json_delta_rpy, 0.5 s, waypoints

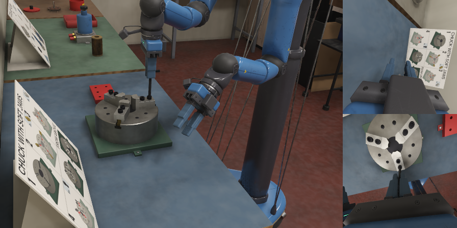R 510 183 220, 0 0 -100, -2 -100 0, 7. L 480 449 166, 66 39 -64, 70 -1 72, 30. Base. Camera 791 1251 685, -28 -83 -49, -96 29 6

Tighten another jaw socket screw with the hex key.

{"right": {"position": {"x": 0.1, "y": 0.3, "z": -4.1}, "rotation": {"roll": 0.0, "pitch": 0.0, "yaw": -0.1}, "grip": 0.00}, "left": {"position": {"x": 0.0, "y": 0.2, "z": -0.1}}, "base": {"forward": 0.0, "left": 0.2, "turn_left": 0.0}}
